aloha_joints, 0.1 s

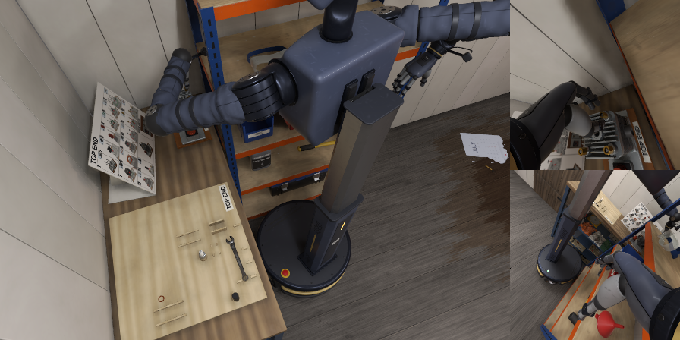R joints 72 143 -117 116 124 -70 -132, 18 -466 242, 0 0 -100, 13 99 0, 96, tips 15 -12 123, 21 106 124, 4 106 125, -13 107 122, -28 104 102. L joints 55 40 -66 88 37 -61 48, 635 210 211, 0 0 -100, -100 3 0, 29, tips 15 -25 125, 23 -69 126, 6 -69 125, -10 -40 66, -21 -39 60. Torso joints 929. Base. Camera -420 559 1135, 47 -30 -83, -58 -81 -4
[0.959, 0.700, -1.160, 1.530, 0.654, -1.072, 0.840, 0.30, 0.015, -0.025, 0.125, 0.023, -0.069, 0.126, 0.006, -0.069, 0.125, -0.010, -0.040, 0.066, -0.021, -0.039, 0.060, 1.253, 2.497, -2.049, 2.018, 2.159, -1.220, -2.299, 1.00, 0.015, -0.012, 0.123, 0.021, 0.106, 0.124, 0.004, 0.106, 0.125, -0.013, 0.107, 0.122, -0.028, 0.104, 0.102, 0.929, 0.000, 0.000, 0.000]

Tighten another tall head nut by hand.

[0.940, 0.671, -1.152, 1.531, 0.564, -1.142, 0.975, 0.30, 0.015, -0.025, 0.125, 0.023, -0.069, 0.126, 0.006, -0.069, 0.125, -0.010, -0.040, 0.066, -0.021, -0.039, 0.059, 1.253, 2.497, -2.049, 2.018, 2.159, -1.220, -2.299, 1.00, 0.015, -0.012, 0.123, 0.021, 0.106, 0.124, 0.004, 0.106, 0.125, -0.013, 0.107, 0.122, -0.028, 0.104, 0.102, 0.929, 0.000, 0.000, 0.000]
